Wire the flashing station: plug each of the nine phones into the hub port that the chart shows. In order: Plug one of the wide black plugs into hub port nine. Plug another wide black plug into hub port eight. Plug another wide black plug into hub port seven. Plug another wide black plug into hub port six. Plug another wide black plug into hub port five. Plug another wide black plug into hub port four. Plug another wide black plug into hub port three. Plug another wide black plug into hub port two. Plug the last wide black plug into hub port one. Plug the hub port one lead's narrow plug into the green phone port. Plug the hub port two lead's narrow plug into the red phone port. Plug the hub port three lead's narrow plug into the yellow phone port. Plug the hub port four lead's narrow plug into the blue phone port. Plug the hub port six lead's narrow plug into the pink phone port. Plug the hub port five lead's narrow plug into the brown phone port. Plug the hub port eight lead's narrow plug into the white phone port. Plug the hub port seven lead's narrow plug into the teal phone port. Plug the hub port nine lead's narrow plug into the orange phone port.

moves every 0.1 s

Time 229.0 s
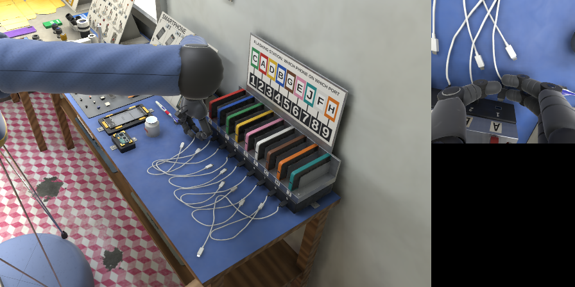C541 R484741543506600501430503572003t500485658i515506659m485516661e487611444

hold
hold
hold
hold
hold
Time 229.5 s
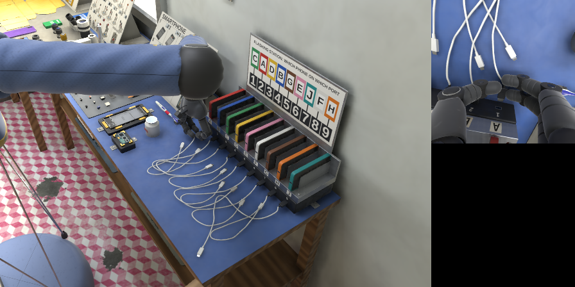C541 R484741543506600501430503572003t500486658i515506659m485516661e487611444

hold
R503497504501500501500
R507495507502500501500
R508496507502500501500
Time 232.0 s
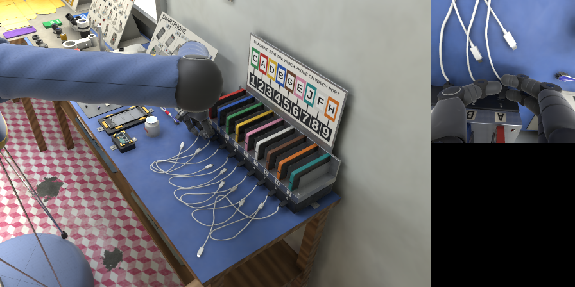C541 R487740546512598515435496576002t500486658i515505659m485516661e486612434

R500500501
hold
hold
hold
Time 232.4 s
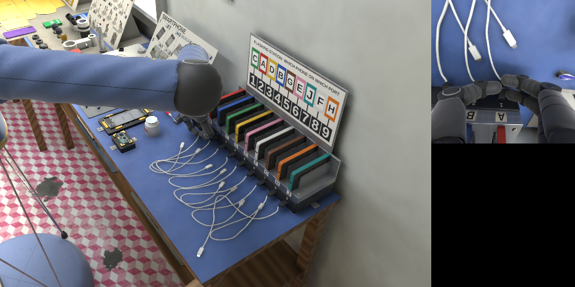C541 R487741546513598518435495576002t500486658i515505659m485516661e486613432

R499498499
R500498499
hold
R500499501
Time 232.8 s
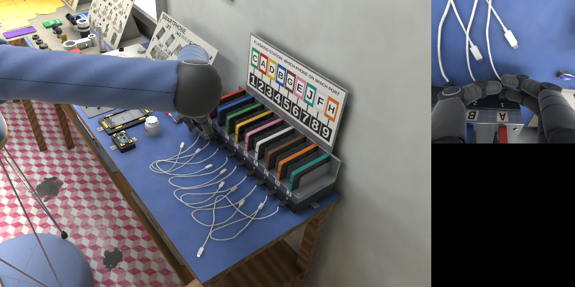C541 R488741545513598518435495576002t500486658i515505659m485516661e486613432

hold
hold
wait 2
R500498501
R501499502
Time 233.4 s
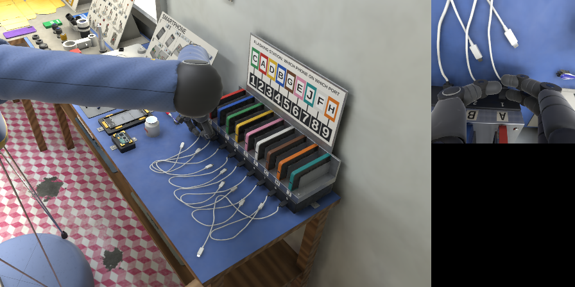C541 R488741546513598518435495576002t500486658i515505659m485516661e486613432

hold
hold
hold
R499499501502501499500
R499500501504502498500
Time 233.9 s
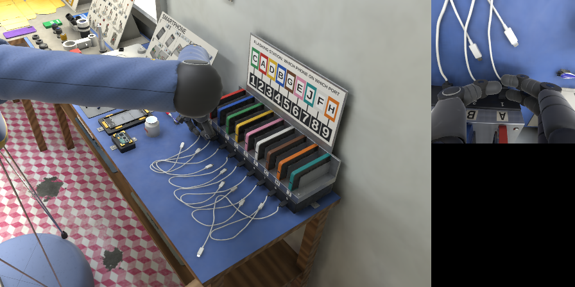C541 R488741546514597519436494576002t500486658i515505659m485516661e486613431

R499500500505502497500
R499499500505502498500
R500499500503501499500
R500499501
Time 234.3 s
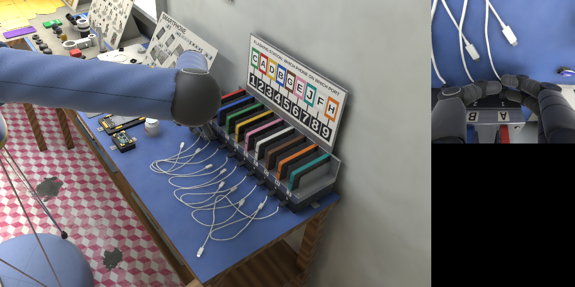C541 R488741546517596524438491578002t500486658i515505658m485516661e485615427

R500499502
hold
hold
hold
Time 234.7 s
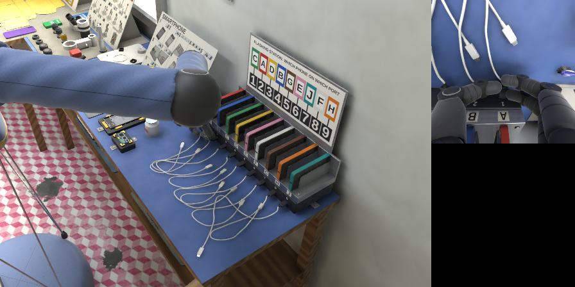C541 R488741546517596524438491578002t500486658i515505658m485516661e485615427

R501499502t500512493i500493496m500487493
Rm500486493
R502498502
Rt500513493
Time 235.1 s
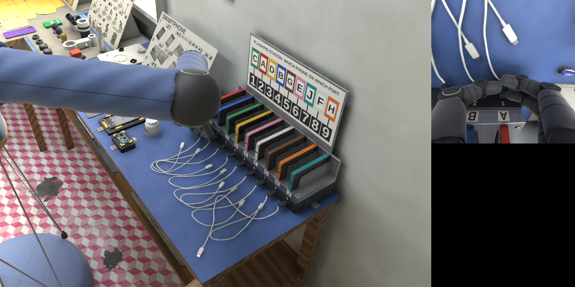C541 R489741547517596524437491578002t500486658i515504658m485516662e485615427

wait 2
Rt500514491i500492495m500484491
R501499502t500515490i500491495m500483491
R502499503
R503499504
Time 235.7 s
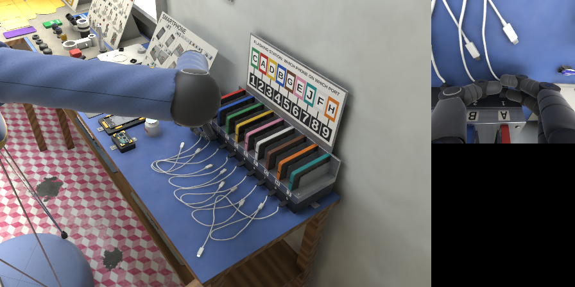C541 R489741547517596524437491578001t500486659i515504658m485517662e485615427

R503499504m500482491
R504499504
R505499505
hold
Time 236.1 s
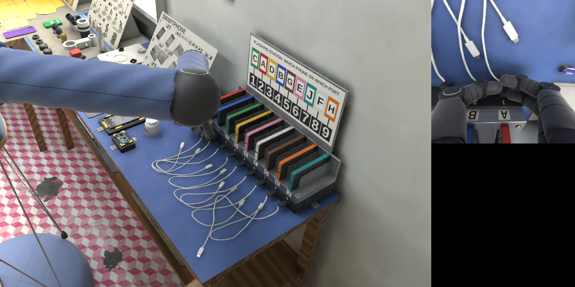C541 R490742547517596524438491578001t500487658i515504658m485517662e486616428

R499499500
R497499499
hold
hold
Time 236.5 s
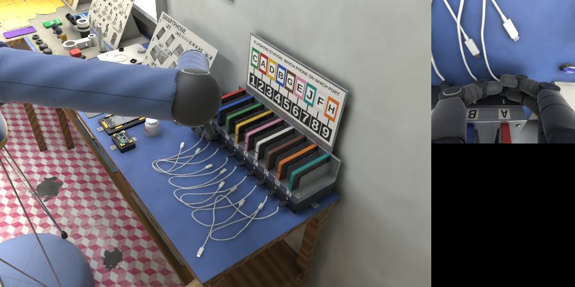C541 R490741547517595524438491578001t500487658i515504659m485517663e486616427

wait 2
R498499500
R498499501
R499499501
R500499502
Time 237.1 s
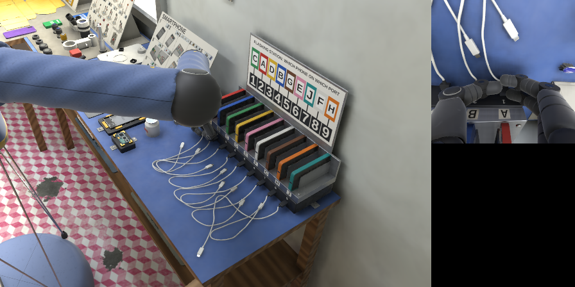C541 R490741547517596524438491578001t500487658i515503658m485517663e486616427

R501499502
R502499503
hold
R503499503
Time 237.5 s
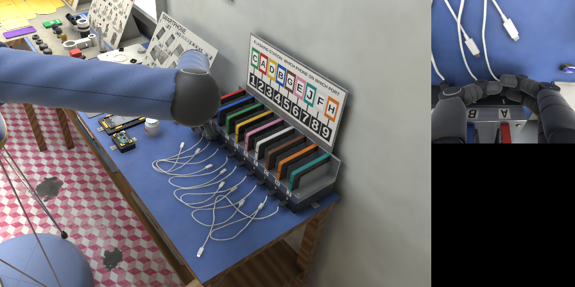C541 R490741547517596524438491578001t500487658i515503658m485517663e486616428

hold
hold
hold
R500499502t500516490i500491494
